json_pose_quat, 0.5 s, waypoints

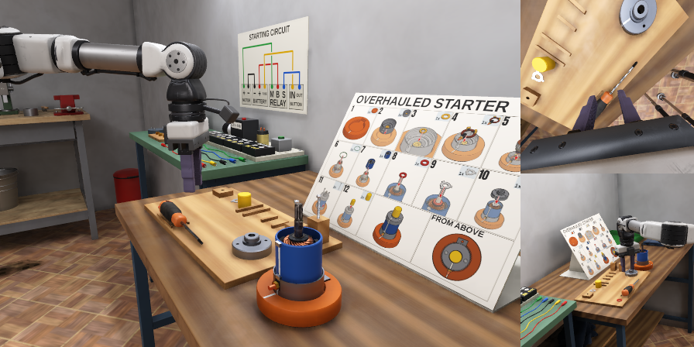R 670 -34 107, 0 0 -100, -83 -56 0, 38. Camera 241 -568 298, 74 63 -25, 64 -77 -2
{"arm": {"position": [0.670, -0.034, 0.107], "rotation": [0.001, 0.882, -0.472, 0.002], "gripper": 0.038}}

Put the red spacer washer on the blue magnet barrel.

{"arm": {"position": [0.703, 0.118, 0.056], "rotation": [-0.001, 0.829, -0.559, 0.001]}}
